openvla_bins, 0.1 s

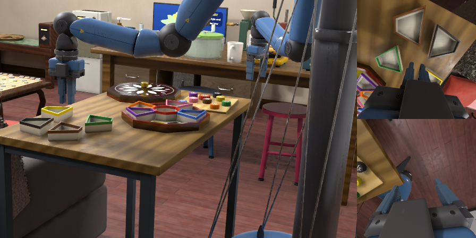R 317 -178 2221, -5 96 26, 61 -18 77, 94. L -335 -59 1639, -5 96 26, -98 -10 19, 16. Base. Camera 480, 5 -96 -26

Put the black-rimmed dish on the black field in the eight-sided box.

128 128 128 128 128 128 255 117 131 117 129 126 128 44 128 128 128
